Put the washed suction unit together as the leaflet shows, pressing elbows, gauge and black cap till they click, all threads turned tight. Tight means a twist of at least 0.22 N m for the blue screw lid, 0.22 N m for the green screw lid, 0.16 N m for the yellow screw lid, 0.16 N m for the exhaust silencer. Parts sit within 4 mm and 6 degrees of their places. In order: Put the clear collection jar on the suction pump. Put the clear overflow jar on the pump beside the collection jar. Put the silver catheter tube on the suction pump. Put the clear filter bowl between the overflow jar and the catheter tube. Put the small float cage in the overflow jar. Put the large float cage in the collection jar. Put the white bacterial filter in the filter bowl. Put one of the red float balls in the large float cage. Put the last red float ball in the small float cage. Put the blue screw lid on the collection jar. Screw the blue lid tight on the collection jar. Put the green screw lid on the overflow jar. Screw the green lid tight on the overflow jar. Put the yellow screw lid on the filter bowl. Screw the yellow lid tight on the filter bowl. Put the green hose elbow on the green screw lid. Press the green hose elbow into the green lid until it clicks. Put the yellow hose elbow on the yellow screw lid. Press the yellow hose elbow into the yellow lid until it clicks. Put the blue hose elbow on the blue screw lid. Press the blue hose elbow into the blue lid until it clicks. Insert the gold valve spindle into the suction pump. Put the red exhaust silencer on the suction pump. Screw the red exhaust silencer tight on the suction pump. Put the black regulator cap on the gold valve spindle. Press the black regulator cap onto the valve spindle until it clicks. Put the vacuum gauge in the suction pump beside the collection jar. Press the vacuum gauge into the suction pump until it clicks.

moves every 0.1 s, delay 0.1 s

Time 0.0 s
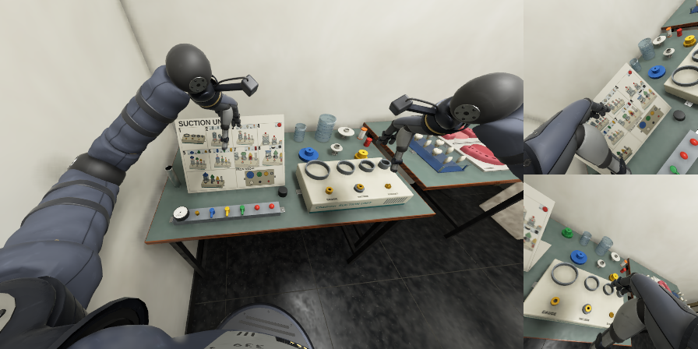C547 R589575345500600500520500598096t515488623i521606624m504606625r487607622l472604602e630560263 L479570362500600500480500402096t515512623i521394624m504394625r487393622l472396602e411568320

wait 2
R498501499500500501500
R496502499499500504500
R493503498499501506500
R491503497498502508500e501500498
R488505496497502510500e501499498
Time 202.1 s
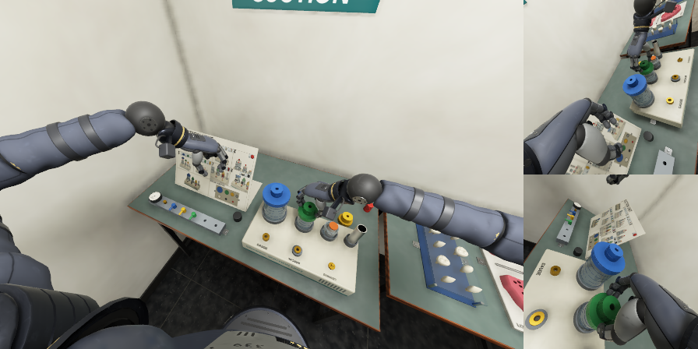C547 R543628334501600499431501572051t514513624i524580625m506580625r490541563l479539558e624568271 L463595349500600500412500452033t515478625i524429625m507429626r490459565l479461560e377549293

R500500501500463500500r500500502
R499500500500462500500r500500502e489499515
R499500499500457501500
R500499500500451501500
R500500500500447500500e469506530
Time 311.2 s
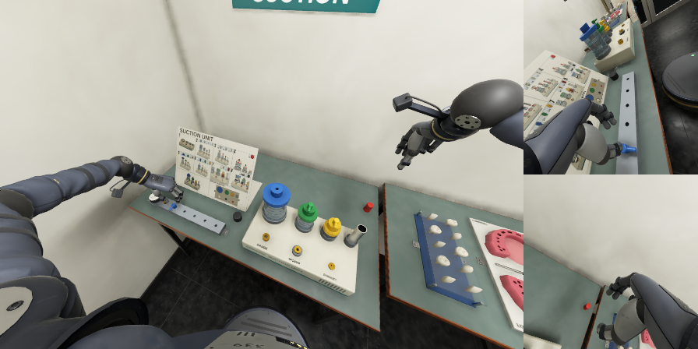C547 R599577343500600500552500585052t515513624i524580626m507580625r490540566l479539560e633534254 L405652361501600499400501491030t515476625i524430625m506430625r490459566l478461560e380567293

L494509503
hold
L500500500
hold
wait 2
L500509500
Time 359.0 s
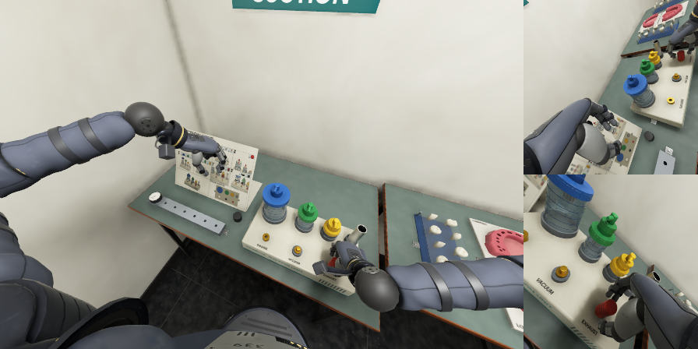C547 R560646295500600499518501598040t515519625i524575625m506574625r490541564l478540556e630567261 L463595349500600500412500452026t515474624i524433625m506433626r490460566l479461560e377552292

R501499501500453501500l500500502
R500500501500459501500e509485476
R500499502500467501500e505492485
R501499501500481501500l501500501
hold
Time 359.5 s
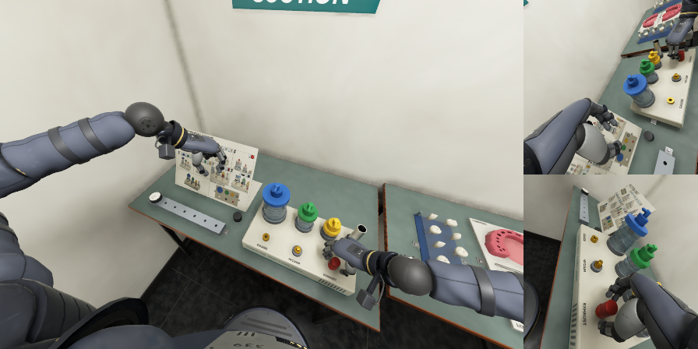C547 R560646295501600500446501584040t515519625i523574625m506574625r490541566l478539559e637559244 L463595349500600500412500452026t515474624i524433625m506433626r490460566l479461560e377552292

hold
hold
Rt500505500i500496500m500496500
Rt500513500i500489500m500488500
Ri500489500
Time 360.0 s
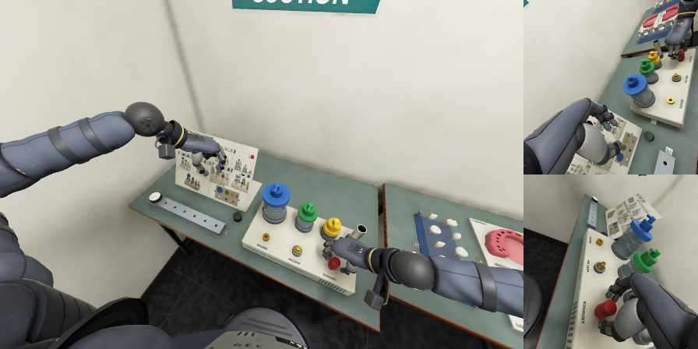C547 R560646296500600500437500578035t515522625i523572625m506572625r490541566l479539559e637558243 L463595349500600500412500452026t515474624i524433625m506433626r490460566l479461560e377552292

Rt501515496i499493498m500494498r500500499l500500499
Rt504534485i498485494m499485492r500500497l500500498
Rt507549470i497475489m499476486l500500497
R499500500500502500500t506543476i497478491m499478489r500500497
R499499501500512500500r500500497l501501498
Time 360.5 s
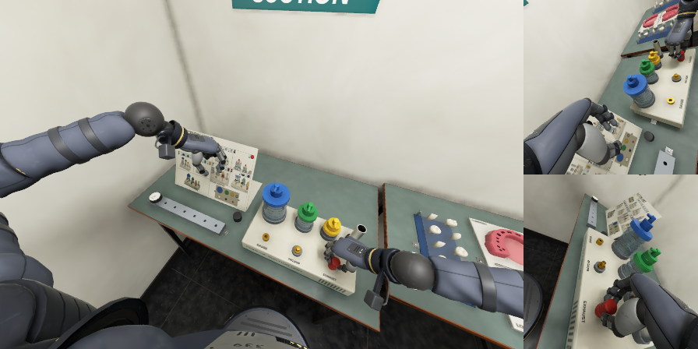C547 R560646295500600500438501578017t515532623i526563624m505565624r490541563l479539557e637558244 L463595349500600500412500452026t515474624i524433625m506433626r490460566l479461560e377552292

R499499501500525500500t506544474i495479491m501477488r500500497l501501498
R500500502500536500500t505544473i497477490r500500497l501501498
R500500501501543500500t504541477i497479492m502479490r500500497l500500498e491526515
R499500501501546500500t503536482i495484494m496481492l500500498
R500500501500547500500t505530486i495487495m495483493r500501497l500500498
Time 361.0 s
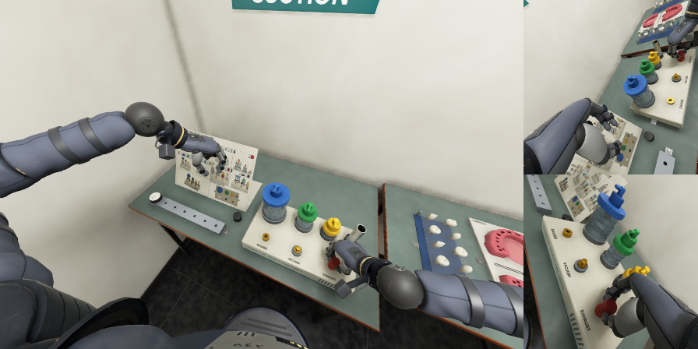C547 R560646296500600500490500600018t514532623i527563624m510567625r490541559l479540554e635568245 L463595349500600500412500452026t515474624i524433625m506433626r490460566l479461560e377552293

R500500502500546500500t505526489i495490496m497486494l500501498e476535534
R501500502499546499500t504523491i496490497
R502500501499546499500t503521492i497491497m500488495r499501499l500501499
R502499500500545499500t504531486i497486495m500484493e469531524
R501500500500539499500t504535483i497483494m500482492r499502499e474506535
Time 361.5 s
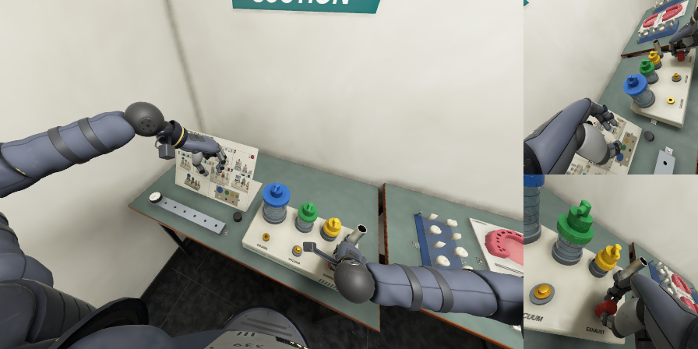C547 R560646296499600500562501578019t516531624i524564624m506565624r490542556l478541551e623586260 L463595349500600500412500452026t515474624i524433625m506433626r490460566l479461560e377552292

R501500500499531499500t502530486i498485495m500485493e480480545
R502499500499519499500t502529487i498486495e488478533
Rt502534484i497484494m500483492
Rt503538481i496482493m500481491
Rt504541478i496480492m499479490
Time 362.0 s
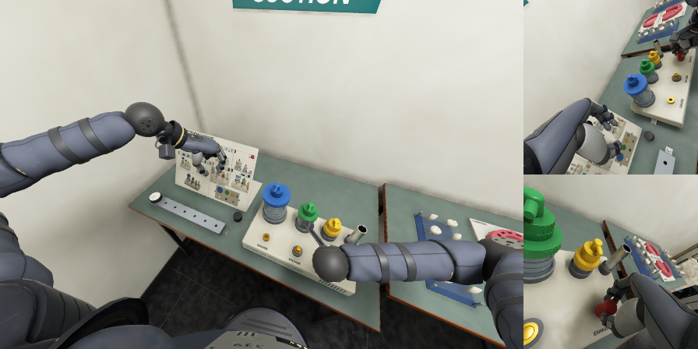C547 R560646296501600500591499542019t516531623i524564624m506565624r490543556l478542551e614584275 L463595349500600500412500452026t515474624i524433625m506433626r490460566l479461560e377552292

R501500499500500500500i496481492m499480490
R501500499
Rt503540479
hold
Rt502538481i498481493m501481491
Rt501520493i499491497m501491496
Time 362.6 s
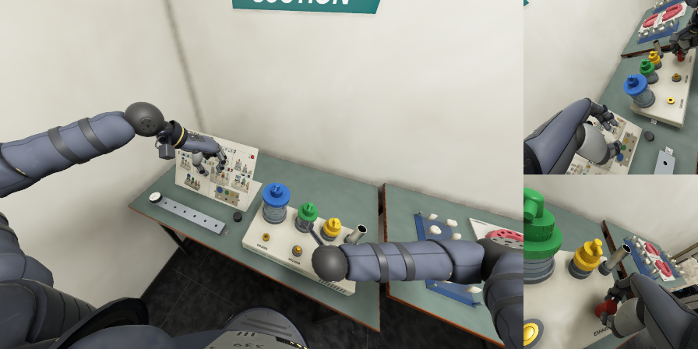C547 R560646296501600500591499541018t517531623i523564624m504564624r490543556l478542551e614584276 L463595349500600500412500452026t515474624i524433625m506433626r490460566l479461560e377552292

R502500499t500500499i499500500m499500500
R502500499t500499500i499502500m499501500
Rt500498500i499503500m499503500
Rt500498500i500504500m500504500
Rt499491500i500509500m501508500r500498502l500499502
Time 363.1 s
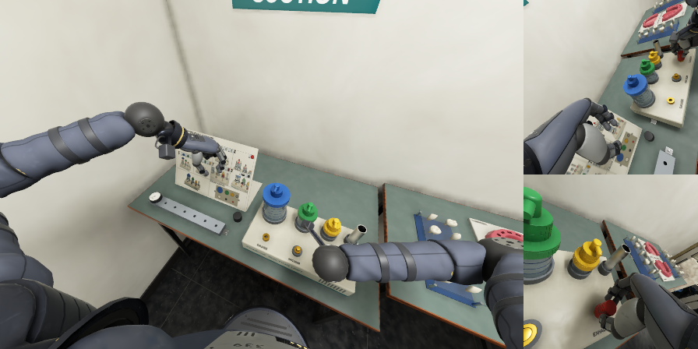C547 R560646296501600500591499541025t518527624i523567625m504567625r490543556l478542551e614584276 L463595349500600500412500452026t515474624i524433625m506433626r490460566l479461560e377552292

Rt498490500i501507500r500499504l501498503
Rt498493501i501503501m502504501r500498507l501498506
Rt499499501m501502501
Rt499501500i500500501r500500504l500500503
Rr500500502l500500502
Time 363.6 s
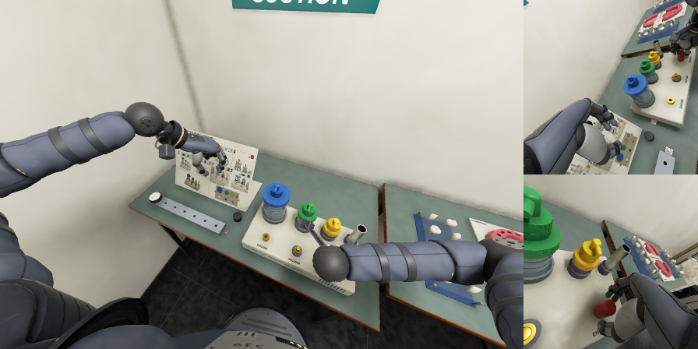C547 R560646296501600500591499542040t516518625i524574626m506574625r490541563l479539557e614584275 L463595349500600500412500452026t515474624i524433625m506433626r490460566l479461560e377552292

Rr500500502l500500502
R500500500500492501500
R500500500500480501500r500500502
R500499500500469500500r500499501e515479495
R500500500500460500500
R500500500500456500500e526468482
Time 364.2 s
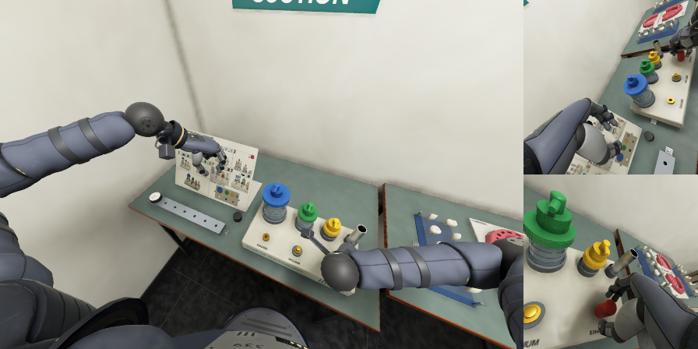C547 R560646296500600500581500559040t515519624i524574626m506574626r490541565l478540559e618579274 L463595349500600500412500452026t515474624i524433625m506433626r490460566l479461560e377552292

R500499499500455500500e529472470
R500499499500454501500e532480453
R500500499500454501500e530485445
R501499500501454501500
R501499500501454500500e516482461
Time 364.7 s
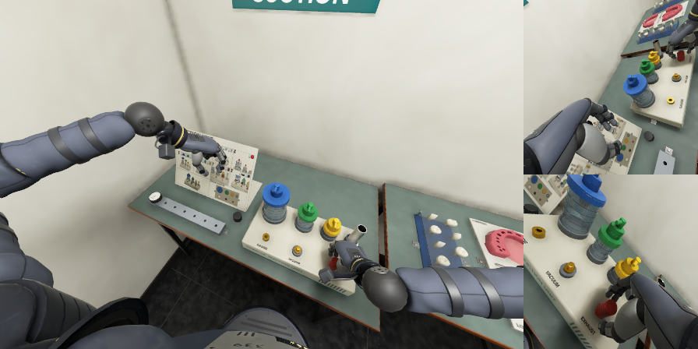C547 R560646295500600499503501600040t515519624i524574626m506574626r490540566l478540559e632566256 L463595349500600500412500452026t515474624i524433625m506433626r490460566l479461560e377552292

R501500501501458501500e510486471
R501500501500465501500e505489484
R500499502500477501500
R500499501500490501500
hold
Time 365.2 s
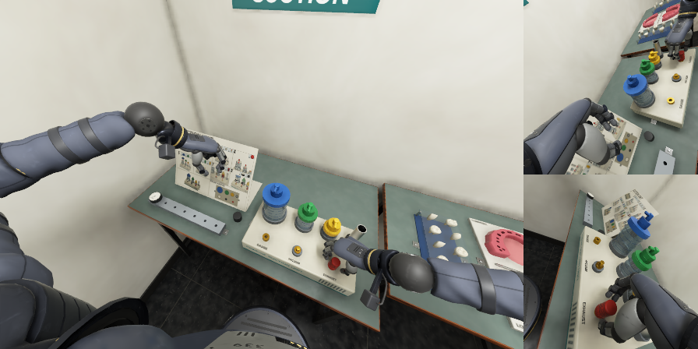C547 R560646296500600500439500579040t515519624i524574626m506574626r490540566l478540559e637559244 L463595349500600500412500452026t515474624i524433625m506433626r490460566l479461560e377552292

hold
Ri500498500m501499500
Rt500509501i500489500m501490500
Rt500512501i500488500m500488500
Rt500511500i500493500m500494500
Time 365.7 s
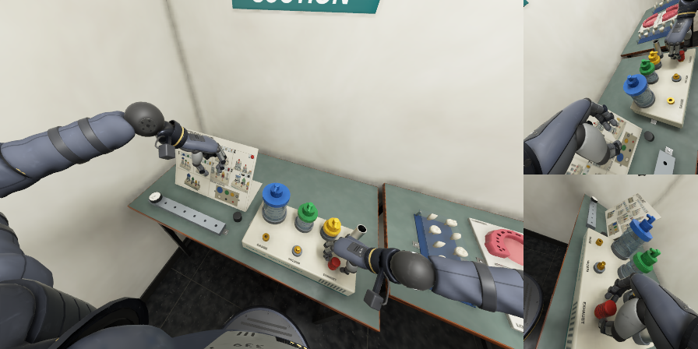C547 R560646296500600500438500578030t515523625i524568626m507569626r490540566l478540559e637558244 L463595349500600500412500452026t515474624i524433625m506433626r490460566l479461560e377552292

Ri500497499m500499499
Rt502518494i499489496m499491496r500500499l501500499
Rt503531487i497482494m499484493r500500497l501500497
R500500500500508500500t504533485i497481493m499482492
R500500500500520500500t504532486r500500497
R500500500500531499500t504531487m500484493r500500497l501500498
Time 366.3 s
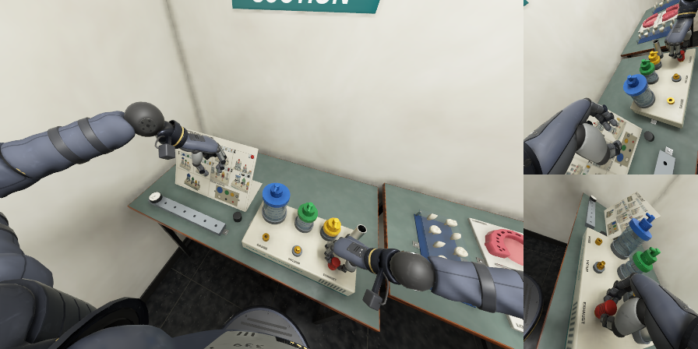C547 R560646296500600500441500581019t515530624i524563625m506564625r490540563l479540557e637559243 L463595349500600500412500452026t515474624i524433625m506433626r490460566l479461560e377552292

R500500500500540500500t504530488i497483494l501501498
R500500500500545500500t503527489i497484494m499486494r500500497l500500498e488529521
R500500500500546500500t503524491i497486495m499488495r500501497l500500498
R500500500500546499500t502521493i497488496m499489496l500500498
R500500500500547499500t502519494i497489497m500490497r500501498l500501498e473536535
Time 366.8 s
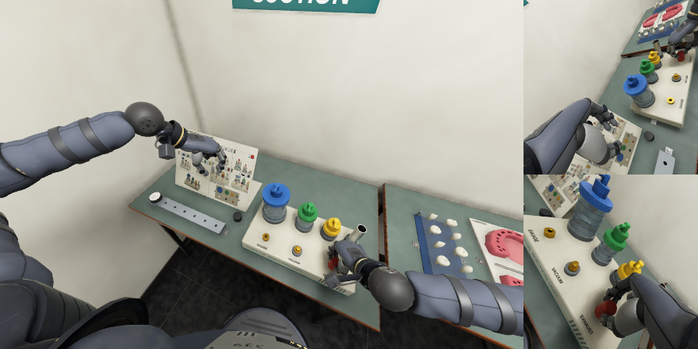C547 R560646296499600500510500600019t515529624i525563625m506564625r490540559l479540554e633573250 L463595349500600500412500452026t515474624i524433625m506433626r490460566l479461560e377552292

R501500500500547499500t502518494r500501498
R501500500499546500500i498489497m500491497l500501499
R500500499499541500500t503518495i498490497r500501499l500501499e473518528
R499500499499533500500r500501499e478487544
R500500499499523499500t503522493i498488496m499490496e484475541
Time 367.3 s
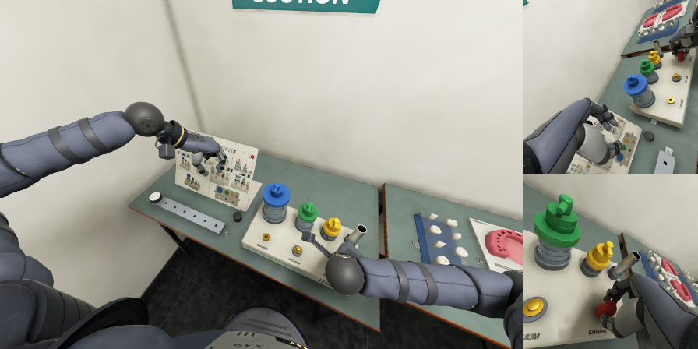C547 R560646296499600500581500559020t515529624i524563626m507564625r490541557l478541552e618590265 L463595349500600500412500452026t515474624i524433625m506433626r490460566l479461560e377552292

R500500499499512499500t503521493r499502499
hold
hold
hold
Rt501512497i499493498m500494498
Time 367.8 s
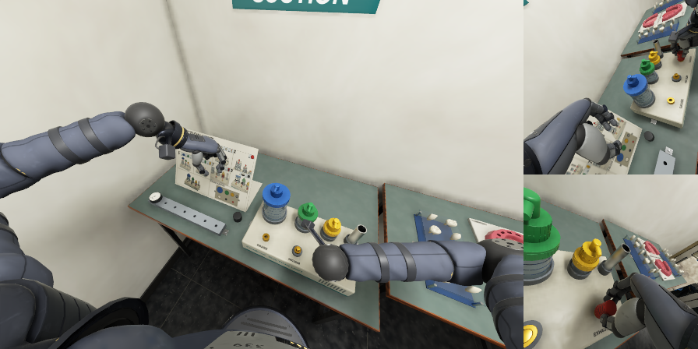C547 R560646296500600500592500540020t515529624i524563626m506564625r490543556l478542551e614584275 L463595349500600500412500452026t515474624i524433625m506433626r490460566l479461560e377552292

Rt500501500i500499500m500499500
Rt500499500i500501500m500501500
Rt500498500i500503500m500503500
Rt500497500i499503500m500504500
Rt500493500i499508500m500507500r500499502l500500501
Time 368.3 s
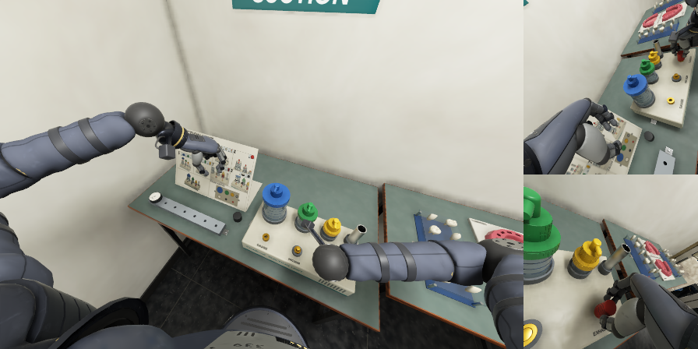C547 R560646296500600500591500541025t515526625i525566626m506567626r490543556l478542551e614584275 L463595349500600500412500452026t515474624i524433625m506433626r490460566l479461560e377552292

Rt500493500i499509500m500507500r500498503l501498503
R501500500i500506500r500498507l501498506
Rr500500504l500499503
Rr500500502l500500502
Rr500500502l500500502
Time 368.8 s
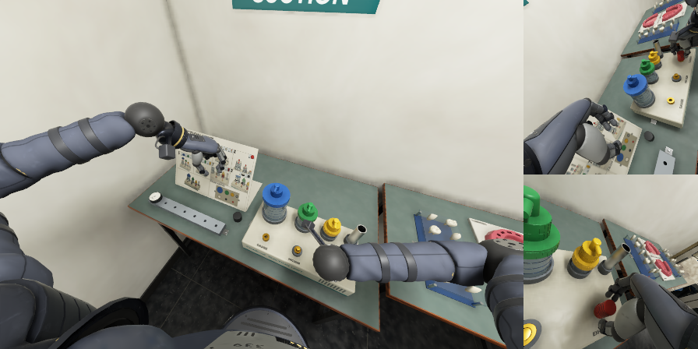C547 R560646296500600500591500541040t515519625i524574626m506574626r490541562l478540556e614584275 L463595349500600500412500452026t515474624i524433625m506433626r490460566l479461560e377552292

hold
Rr500500502
Rr500500502l501500501
R500500500500494500500l501500501
R500500500500483500500e508487500
R500500500500471500500r500499501l500499501
R500499500500461500500e521473490
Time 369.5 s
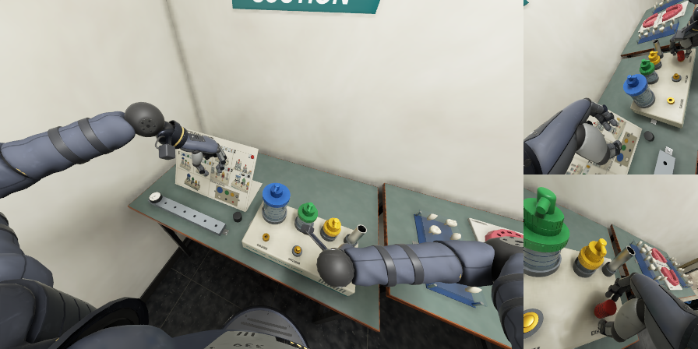C547 R560647296500600500586500551040t515519625i524574626m506574626r490541565l479540559e616582275 L463595349500600500412500452026t515474624i524433625m506433626r490460566l479461560e377552292

R500499499500456500500r500499501
R501499499500455501500
R500500499500454501500e533478456
R500500499501454501500e530484447
R501500500501454501500e524482450
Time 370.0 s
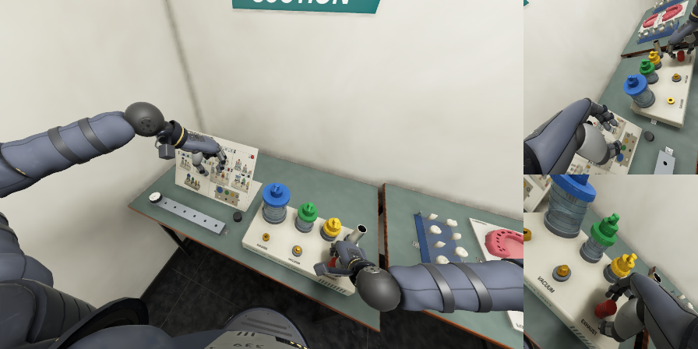C547 R560646295500600499515501599040t515519625i524574626m506574626r490540566l478539559e629568262 L463595349500600500412500452026t515474624i524433625m506433626r490460566l479461560e377552292

R501499500500454500500e518482458
R500499500500457500500
R500499501501464501500e505488483
R500499502500475502500
R501500501500488501500
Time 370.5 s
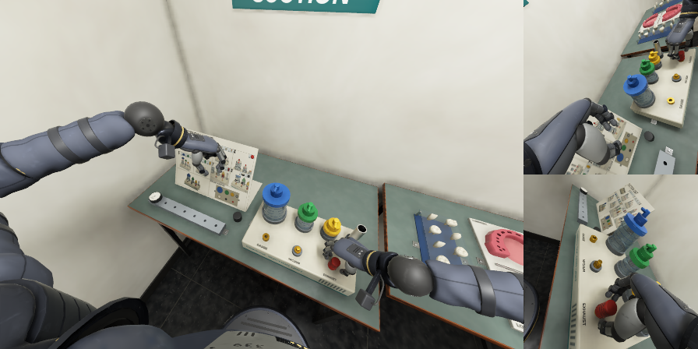C547 R560646295501600500443500582040t515519625i524574626m506574626r490540566l478539559e637559244 L463595349500600500412500452026t515474624i524433625m506433626r490460566l479461560e377552292

hold
hold
hold
Rt500508500i500492500m500492500
Rt500512500m500488500
Rt500511500i500492500m500492500
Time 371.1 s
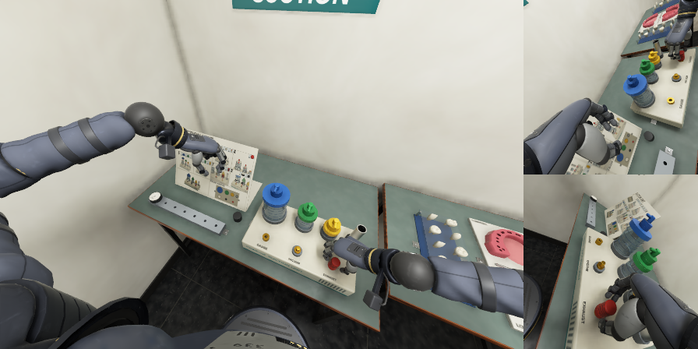C547 R560646296500600500438500579032t515523625i524570626m506570626r490540566l478539559e637558244 L463595349500600500412500452026t515474624i524433625m506433626r490460566l479461560e377552292

Rt500505499i500493499m500494499
Rt500508497i499494498m500494497
Rt503528489i498485495m499485493r500500498l501501498
R500500499500505500500t504536484i497482493m499481491r500500497
R500499499500517500500t504533486i497484494m499483492r500500497l501501497
R500500499500529500500t504532487r500500497
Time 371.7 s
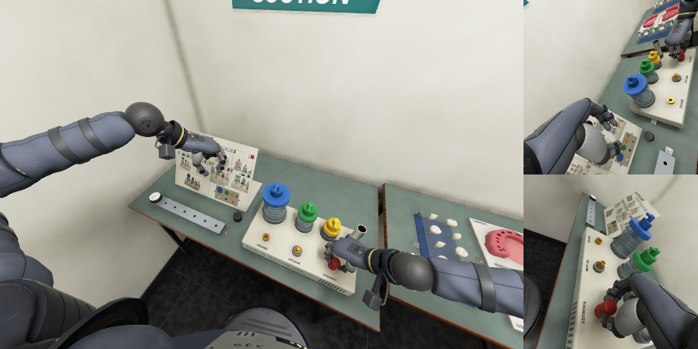C547 R560646296500600500439500579020t515529624i524564625m506564625r490540565l479539558e637559244 L463595349500600500412500452026t515474624i524433625m506433626r490460566l479461560e377552292

R500500500500539500500i497484494r500500497l501500498
R500499500500544500500t504533486i497482494m500482492r500500497l500500498
R500500500500546500500e483532528
R500500500500546500500r500501497l500500498
R500500500500546499500t504530487i498484494m499484493l500501498
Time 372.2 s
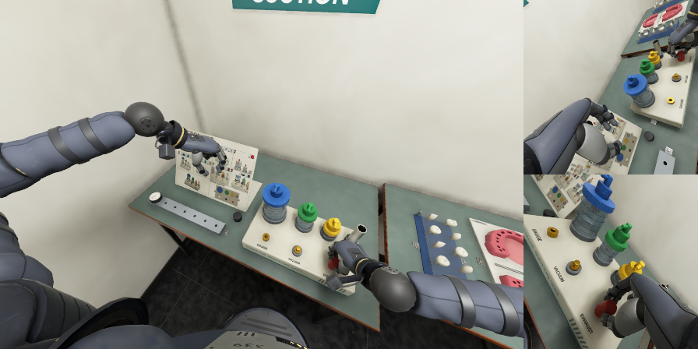C547 R560646296500600500507500600019t515530624i524564625m506564625r490540560l479540555e633573249 L463595349500600500412500452026t515474624i524433625m506433626r490460566l479461560e377552292

R500500500499546499500t504527489i498485495m499485494r500501497l500501498e470536532
R501500500499546499500t503525491i498487496m500487495r500501498l500501498
R501500500499543499500t503524492e471523527
R500500500499536500500t503523492i498488496m500488495r500501499l500501499e476493541
R501500500500526500500t501517495i498491497m500491497l500501499e483476542
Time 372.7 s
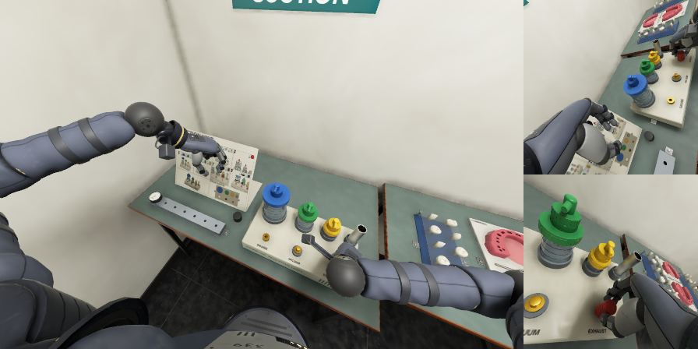C547 R560646296500600500579500561020t515530624i524564626m506564625r490542557l478541552e619590264 L463595349500600500412500452026t515474624i524433625m506433626r490460566l479461560e377552292

R501499499500514499500t501516495r500501499
Rt502519494i498491497m500490496
R501500499t502517495i498492498m500491497
Rt502518494i498491497m500490496
Rt501511497i499494499m500494498
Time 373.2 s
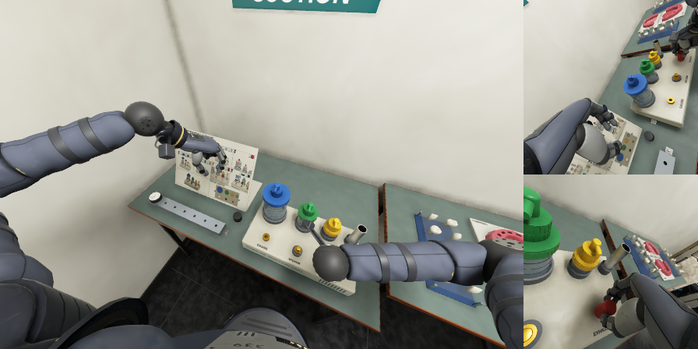C547 R560646296500600500591500540020t515529624i524564625m506564626r490543556l478542551e614584275 L463595349500600500412500452026t515474624i524433625m506433626r490460566l479461560e377552292

Rt500502500i500499500m500499500
Rt499499500i500501500m500501500
Rt499498500i500503500m500503500
Rt499497500i500504500m500504500
Rt500495500i500506500m500507500r500499502l500499501
Rt500493500i500507500m500507500r500497503l501497503
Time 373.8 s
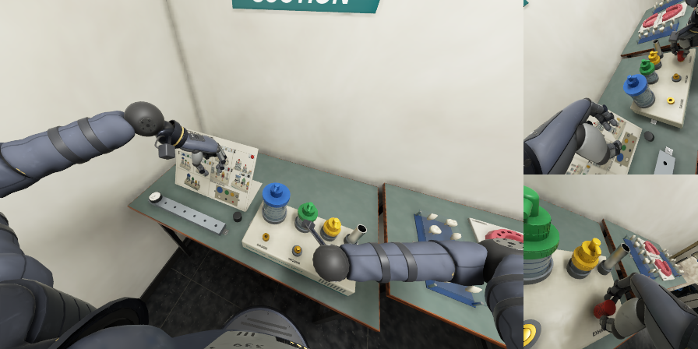C547 R560646296500600500591500541028t515525625i524568626m507568626r490543556l478542551e614584275 L463595349500600500412500452026t515474624i524433625m506433626r490460566l479461560e377552292

Rt500495500r500498506l501498505
Rr500499504l501499503
Rr500500503l500501504
Rr500500502l500500503
Rr500500502l500500503
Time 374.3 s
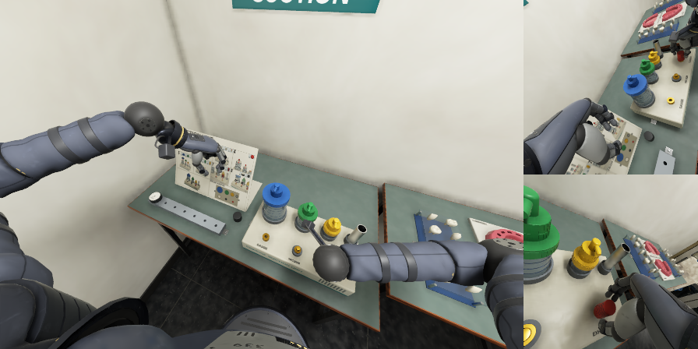C547 R560646296500600500591500541040t515519625i524574626m507574626r490540561l478540556e614584275 L463595349500600500412500452026t515474624i524433625m506433626r490460566l479461560e377552292

Rr500500502
Rr500500502
R500500500500495500500r500500502l500500501e502494502
R500500500500484500500e507487500
R500499500500472500500r500500501
R500500500500462500500l501499501e521474490
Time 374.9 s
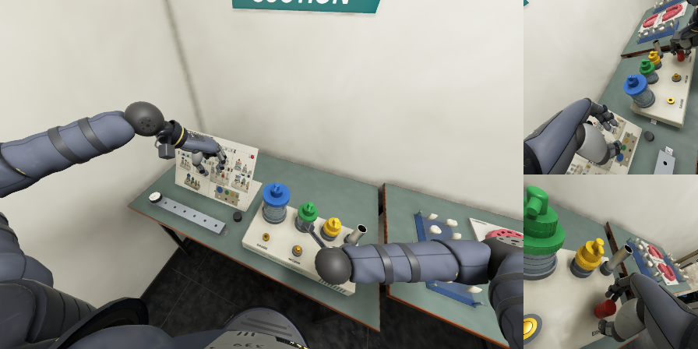C547 R560646296500600500587500550040t515519625i524574626m507574626r490540565l478540559e615581275 L463595349500600500412500452026t515474624i524433625m506433626r490460566l479461560e377552292

R501500500500457500500
R501499499500455501500
R500499499500454501500e532478457
R499500499500454501500e531484448
R500500500501454500500e525485449
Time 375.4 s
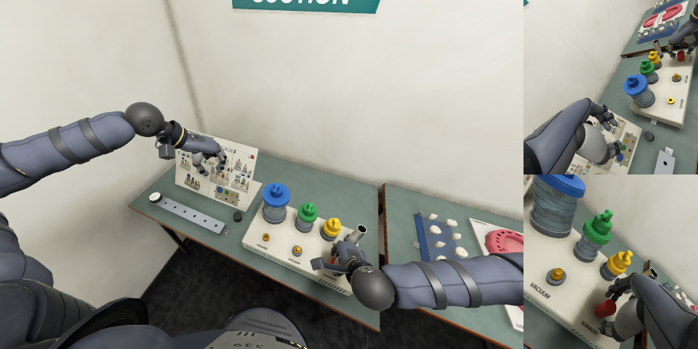C547 R560646296500600499534501594040t515519625i524574626m507574626r490540566l479539560e629568263 L463595349500600500412500452026t515474624i524433625m506433626r490460566l479461560e377552292

R501499500501454501500e517482457
R501499500500457501500e513481468
R501499501500463501500e507486481
R500500502500473501500
R500499502501486501500
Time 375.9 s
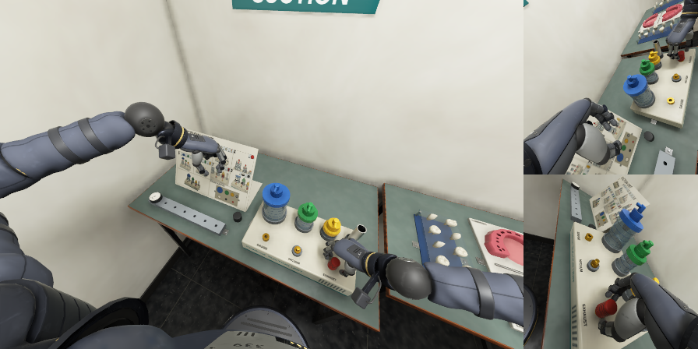C547 R560646295501600499448501586040t515519625i524574626m507574626r490540566l479539560e637560244 L463595349500600500412500452026t515474624i524433625m506433626r490460566l479461560e377552292

R500499501
hold
hold
Rt500508500i499493500m500492500
Rt500512500m500488500
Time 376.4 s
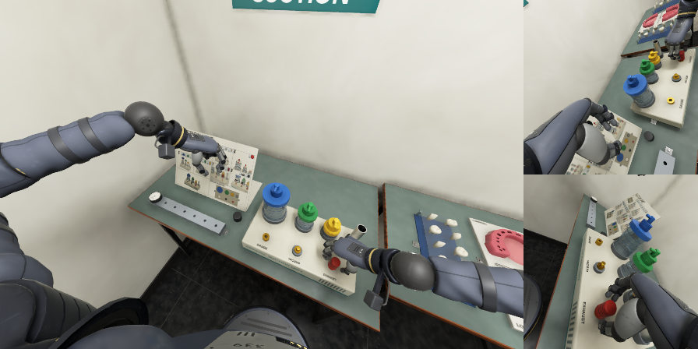C547 R560646296500600500438500579040t515519625i524574626m507574626r490540566l479539560e637558244 L463595349500600500412500452026t515474624i524433625m506433626r490460566l479461560e377552292

Ri500493500m500494500
Ri500493499m500495499
Rt501515495i499491497m499491496l500500499
Rt504533485i498483494m499481491r500500497l500500497
R500500500499505500500t504532486i498485494m499483492l501500497
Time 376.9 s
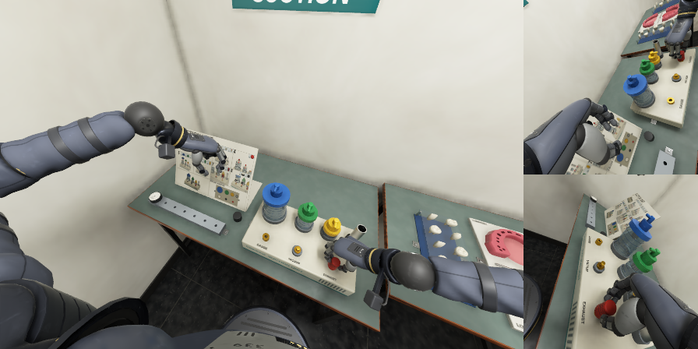C547 R560646296500600500438500579022t515529625i524565625m507565626r490540566l479539560e637558244 L463595349500600500412500452026t515474624i524433625m506433626r490460566l479461560e377552292

R500500500500516500500t503530488i498486495m499483493r500500497
R500500499500528499500r500500497l501500497
R500500500500538500500t503528489i497487496m499484494
R500500500500544500500t504529489m499483493r500500497l500500498
R500500500500546500500t504530487i497486495r499500497l500500498
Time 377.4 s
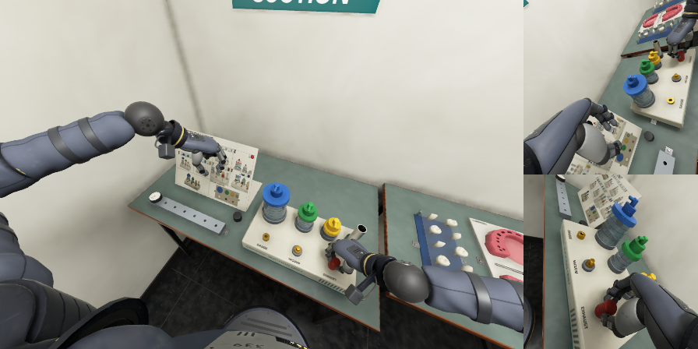C547 R560646296500600500472500596019t515530624i524564625m506564625r491540561l480539555e636565244 L463595349500600500412500452026t515474624i524433625m506433626r490460566l479461560e377552292

R500500500500546500500t504531487i497485495m500483492l500500498e479533533
R501500500500546499500t503529488i498486495m500484493r500501498l500501498
R501500500499546499500t503527489
R501500500499547499500t502526490i498487496m499485494r500501499l500501499e469534527
R501500500499544499500t502523492i498490497m500487495r499501499l500501499e471524527
